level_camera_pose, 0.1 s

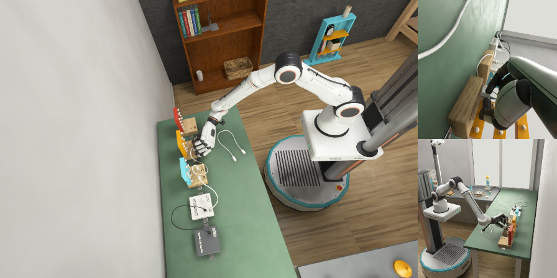R -210 985 506, -84 48 -26, 27 -5 -96, 2, tips 23 49 154, 26 81 157, 10 65 88, -15 62 79, -32 59 72. Base. Camera 1818, -10 86 50, 99 12 0
R447746377416548474527495404002t500500500i500500500m500500500r500500500l500500500 B500500500

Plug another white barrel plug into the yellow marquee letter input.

R448746377416548474527495404009t500494500i499507499m500499503r500499502l501499501
